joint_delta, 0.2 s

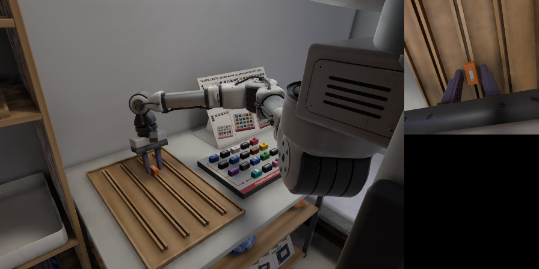R joints 42 88 -97 91 -83 91 -132, 747 32 36, -20 0 -98, -1 100 0, 32. Torso joints 598. Base. Camera 96 345 522, 70 -56 -45, -61 -79 2

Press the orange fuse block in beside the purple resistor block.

R500500500500500500500468 B500500500
